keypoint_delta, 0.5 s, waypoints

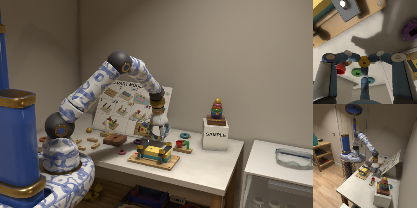R 48 661 1569, 12 99 9, -20 -7 98, 22, tips 0 -20 132, 16 9 132, -16 9 133. Base. Camera 708, 1 29 96, 100 -4 0

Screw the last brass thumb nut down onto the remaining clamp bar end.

R463461455527492539498501486t500503498i495497497m506497496 B500500500
